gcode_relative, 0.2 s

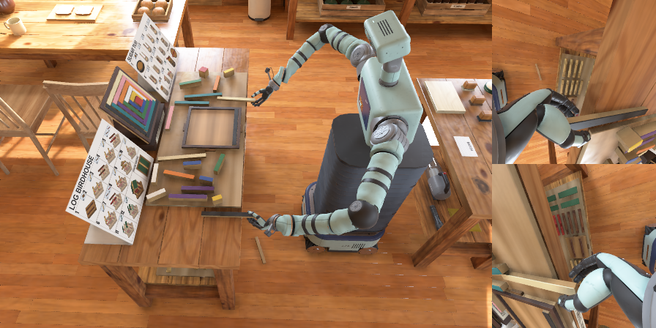R 560 -311 818, 85 53 0, 0 0 -100, 34, tips 13 16 104, 18 62 105, 3 63 105. L 560 367 807, 83 -56 0, 0 0 100, 33, tips 13 -16 104, 18 -62 105, 3 -62 106. Base. Camera 548 1028 2048, 2 -60 -80, -100 -3 -1

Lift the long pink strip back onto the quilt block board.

T1 G91 G1 X-0.4 Y-0.3 Z0.5 A0.0 B0.0 C0.0 S26.2
T1 M100 (thumb) 0.0 4.6 -0.1
T1 M100 (index) 0.0 -4.0 -0.2
T1 M100 (middle) -0.5 -5.0 -0.1
T2 G91 G1 X0.4 Y-0.6 Z-0.2 A0.0 B0.0 C-0.5 S24.9
T2 M100 (thumb) 0.2 -7.1 -0.3
T2 M100 (index) 0.0 4.1 0.0
T2 M100 (middle) 0.0 6.2 -0.1
